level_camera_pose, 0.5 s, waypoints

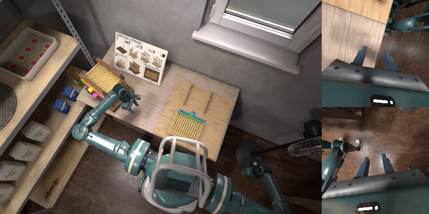R 596 1372 26, -11 99 -4, 99 10 -10, 36. L -168 1136 421, 29 94 -18, -37 -6 -93, 49. Base. Camera 1850, 0 93 36, 100 0 0
R649843256489599496599510490036 L458784355529594482463494407049 B500500500

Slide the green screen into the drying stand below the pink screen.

L499789362517594470417497445049
